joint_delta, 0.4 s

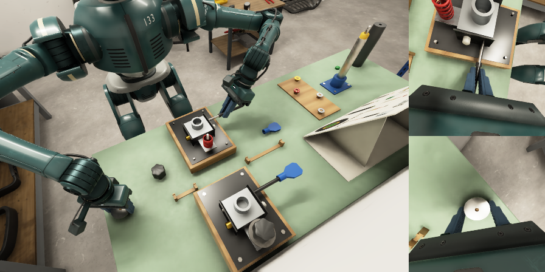R joints 107 43 -123 95 -79 68 77, 489 -239 19, 0 0 -100, -51 -86 0, 55. L joints 52 70 -55 125 99 -74 -42, 357 192 62, -1 -50 -87, -100 1 0, 9. Torso joints 243. Base. Camera 782 -88 606, -55 25 -80, 47 88 -5

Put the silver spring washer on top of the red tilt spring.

R500500500500501500500491 L539426459517451499591491 T499 B500500500
